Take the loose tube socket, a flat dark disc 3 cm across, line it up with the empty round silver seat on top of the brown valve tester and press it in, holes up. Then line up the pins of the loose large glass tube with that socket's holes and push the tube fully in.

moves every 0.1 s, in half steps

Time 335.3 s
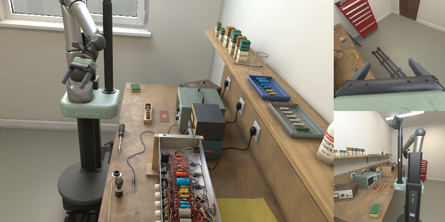C529 R405633528465565433418513556110e376560635

R500500500500500500494
R511508495502498499500
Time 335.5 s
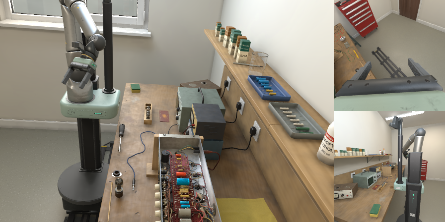C529 R405634528465565433418513556104e376560635

R528522488502492501486
R548538478505486503500
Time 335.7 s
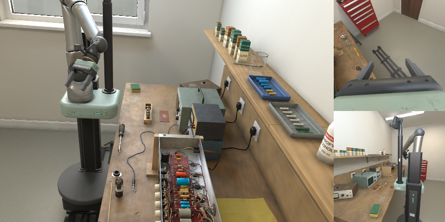C529 R408636527466566432416512554091e378559632

R567552472507482502488
R578560467509480502500
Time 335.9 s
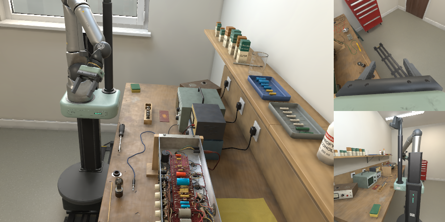C529 R417643523471568432412509547079e382558625

R582564465511480503488
R581564463509480503500
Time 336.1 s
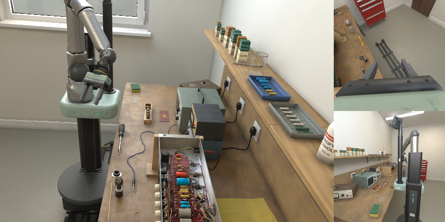C529 R426650519475570433409506540067e389558616

R580566466509480502491
R574570470511480501500
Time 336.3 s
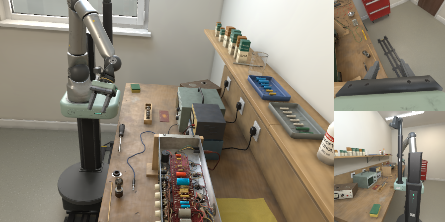C529 R435658515480572434406504533058e396558606

R573574472509482502493
R569578473507484502500
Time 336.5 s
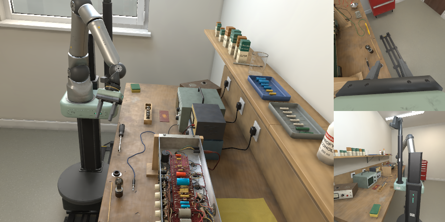C529 R443667512483574435404502527051e402561597

R564582477507486502500
R556588484504490501500
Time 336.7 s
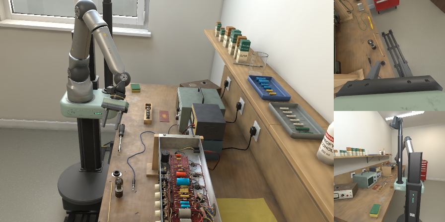C529 R450676510485576437403500523051e410564589

R547594490502494499500
R541596490
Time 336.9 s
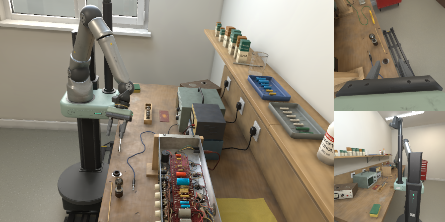C529 R455687509486576437402500521051e417569581

R535598492
R525592484500500500500
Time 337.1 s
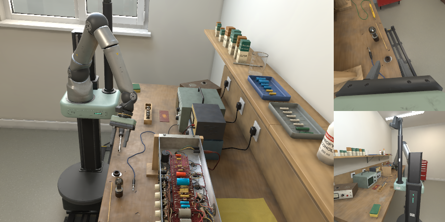C529 R459698508486576437402500521051e425576575

R513580473
R503560468
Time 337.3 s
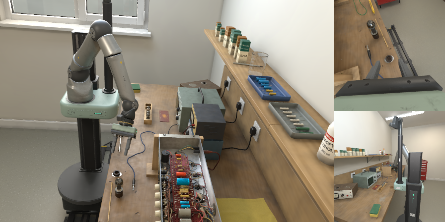C529 R460706504486577437402500521051e430582569

R496540472
R494520481
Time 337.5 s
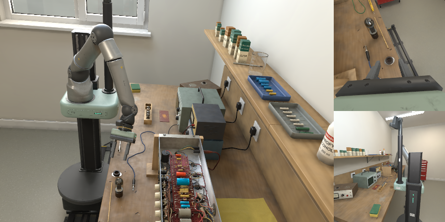C529 R459710501486576437402500522051e432586566

hold
hold
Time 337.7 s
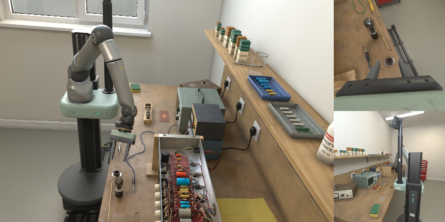C529 R459710501486576437402500521051e433586565

hold
hold
R500520492
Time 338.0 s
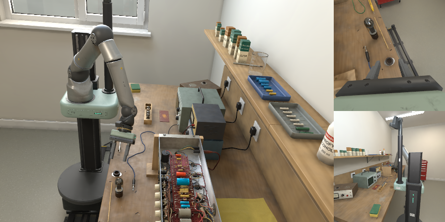C529 R459710501486576437402500521051e432586565

R499540482
R497550476
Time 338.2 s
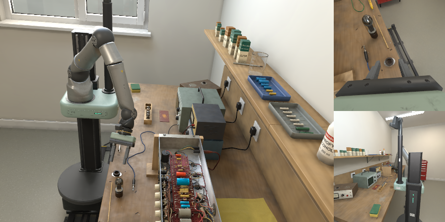C529 R459715499486577437402500521051e434590562

R496548478
R497540482
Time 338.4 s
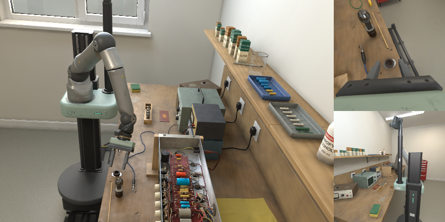C529 R458720496486576437402500521051e436594559

R498530486
R498516492
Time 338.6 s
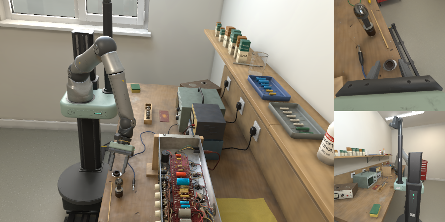C529 R458724495486576437402500521051e437597557

R499504498
hold
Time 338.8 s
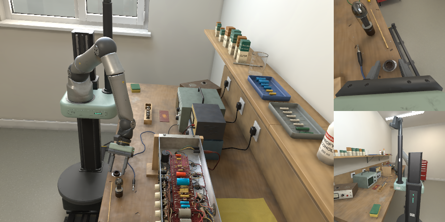C529 R458724494486576437402500521051e437597557

hold
R500500500500500500460
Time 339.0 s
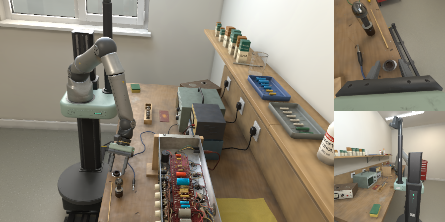C529 R458724494486576437402500521051e437597557

R500500500500500500460
R500500500500500500460
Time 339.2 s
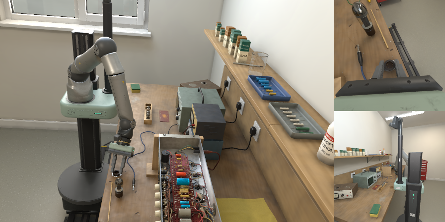C529 R458724494486576437402500521029e437597557

R500500500500500500490
R501496502500500500490
R502482508500500500490
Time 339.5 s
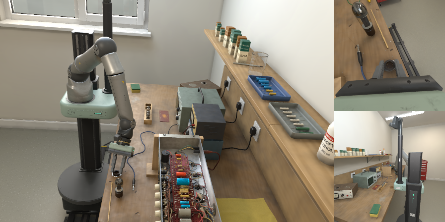C529 R458724495486576437402500521029e437597557

R505464517
R507440529
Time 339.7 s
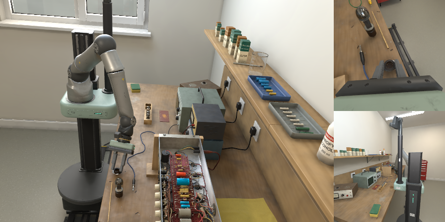C529 R459720496487576437402500521029e436594559

R508422535
R512412534502500501500
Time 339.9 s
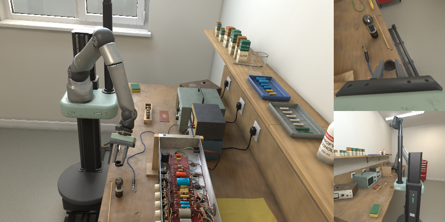C529 R460711500487576437402501521029e433587564

R516410526504500501500
R522408517506500498500
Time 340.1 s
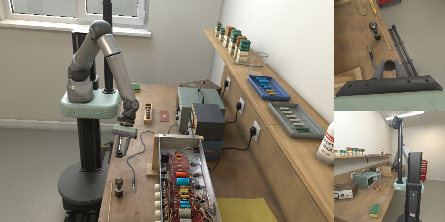C529 R462701504487577438402500521029e429581570

R523408508506500498500
R522418504506500500500
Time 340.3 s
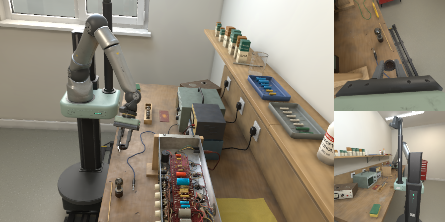C529 R464691505487579440402500521029e424575574

R522430504506500498500
R517448501504500499500
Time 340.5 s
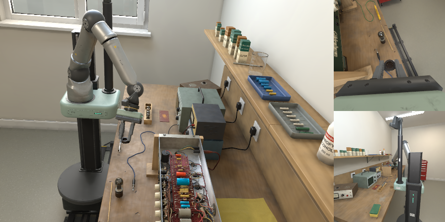C529 R466683505488580442402500521029e420573577

R511464501
R504482501502500499500
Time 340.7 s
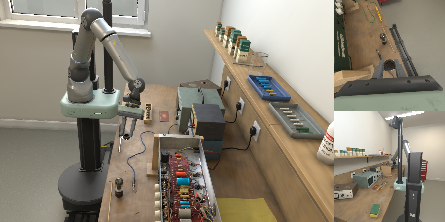C529 R468679505488581442402500521029e419571578

hold
hold
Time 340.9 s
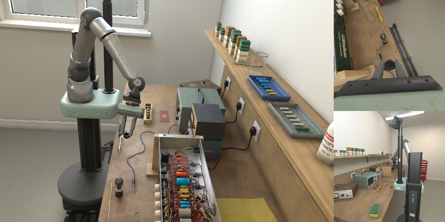C529 R468678505488581443402500521029e418571578

hold
B496500500
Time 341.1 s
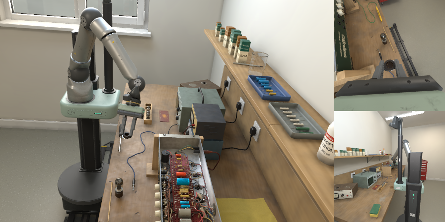C529 R468678505488581443402500521029e418571578

B484500500
B469500500
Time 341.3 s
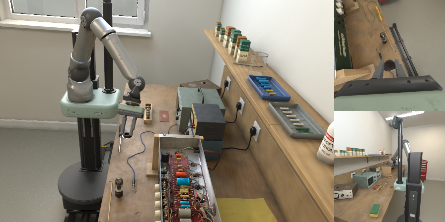C529 R468678508488581443402500521029e418571581

B456500501
B450500501
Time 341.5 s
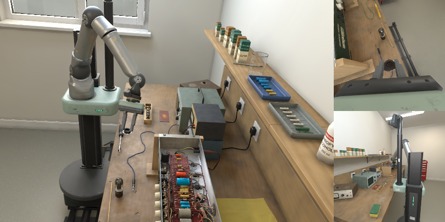C529 R467678518488581443402500521029e418571590

B451500501
B459500500
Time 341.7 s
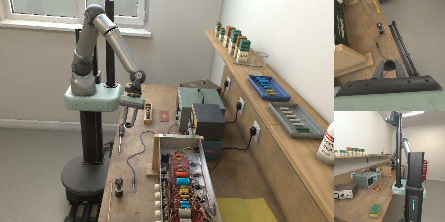C529 R467678529488581443402500521029e417571602

B472500500
B488500500
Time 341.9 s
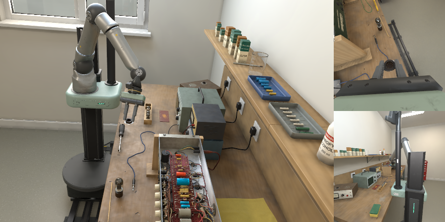C529 R467678537488581442402500521029e417571609

hold
hold
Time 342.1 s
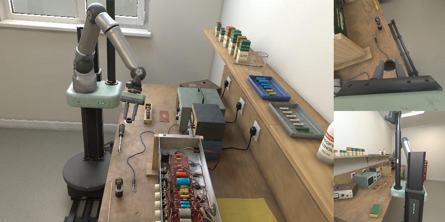C529 R467678537488581443402500521029e417571609

R503498524500512500500 B499500500
R505498553500528500500
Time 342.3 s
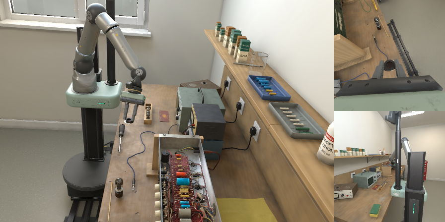C529 R467678539486581443403500524029e417571610

R509498579498544501500
R509498595501554502500
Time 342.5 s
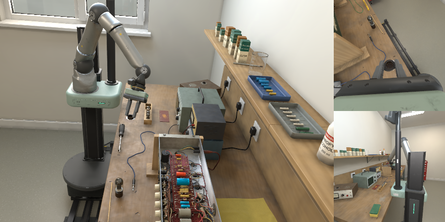C529 R467678547477581446408501540029e420571612

R513498609501560502500
R513498613501562502500
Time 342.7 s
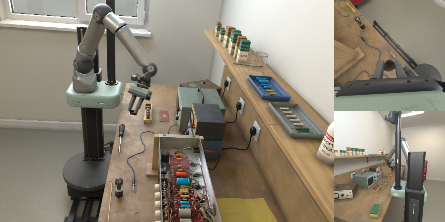C529 R469677560466581452419501559029e425572614

R513498613501562502500
R513498615501562502500
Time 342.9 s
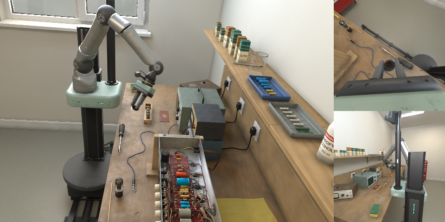C529 R470677572455581461435501576029e429574616

R516498616501562502500
R518498616501562502500
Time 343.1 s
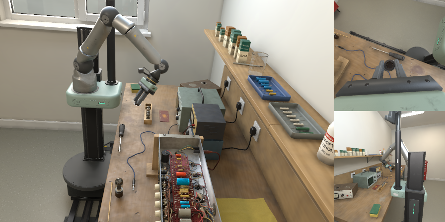C529 R472676585447580473455501589029e432575618

R516498616501564502500
R518498616502564501500
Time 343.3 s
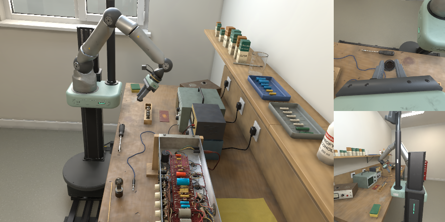C529 R474676598441580486478501597029e436577620

R520498617502564501500
R520498617502562501500
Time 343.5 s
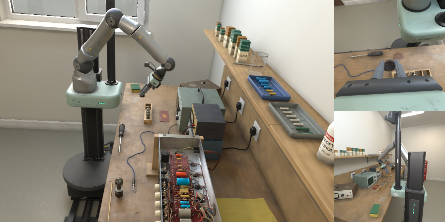C529 R476676611440580501502500600029e438578621

R524498616502562499500
R528498615500564500500
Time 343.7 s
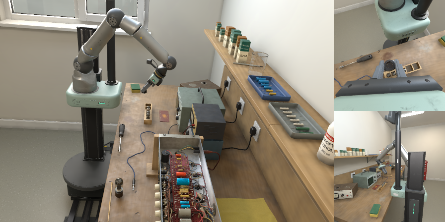C529 R478676624441580515524500597029e439577623

R532498614502566501500
R537498610502564501500
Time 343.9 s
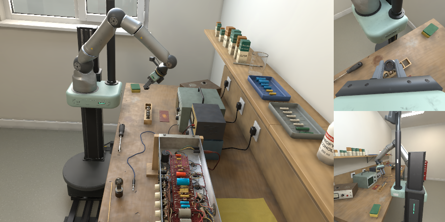C529 R481675637446579529548500588029e439577625

R540498607502564499500
R545500603502564499500
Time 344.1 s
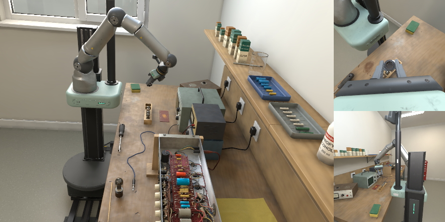C529 R486675649454579541567500574029e439576627

R552500597502564499500
R558502591502566499500
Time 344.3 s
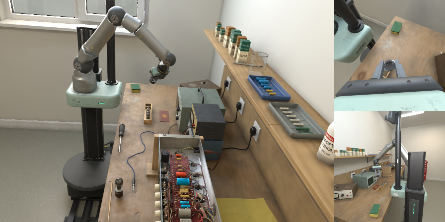C529 R491675660465579551583501556029e439576629

R563502586502566499500
R571502579502564499500
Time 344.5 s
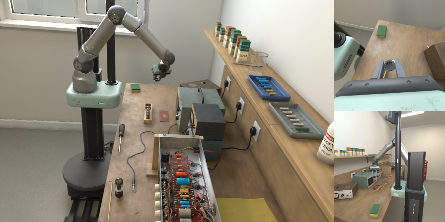C529 R498675670478578558594501534029e438575631

R582504572502564499500
R592506563501564498500
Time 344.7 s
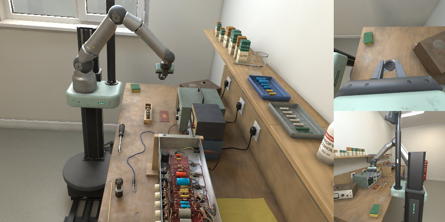C529 R507676678492578562599501511029e439575634

R599506554503564497500
R603508547503564497500
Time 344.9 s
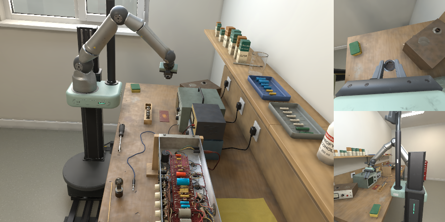C529 R517677684508577563599501487029e441576636

R608510541501560498500e528518538
R609514537501554498500e536524544
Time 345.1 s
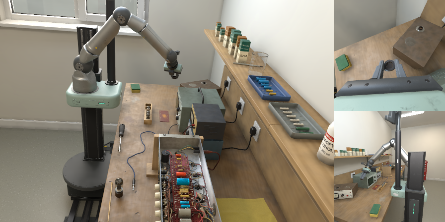C529 R529678689522577560594501465029e445579640

R602520526499540498500e542534536
R588522516499526498500e545540526
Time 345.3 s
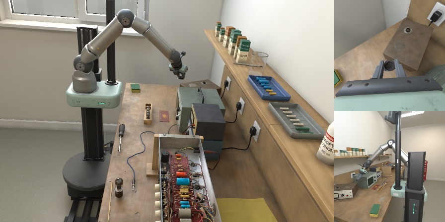C529 R540680693531577556587501451029e450582645

R567520507501514498500
R544514500
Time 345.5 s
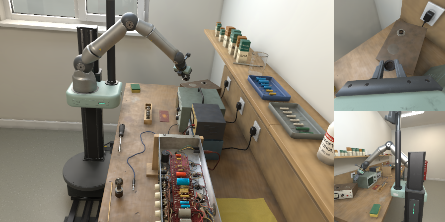C529 R547682694534576555584501446029e454586647

R524508497
hold
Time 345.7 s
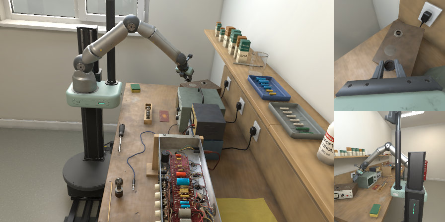C529 R550683694535576555584501446029e456588647

hold
hold
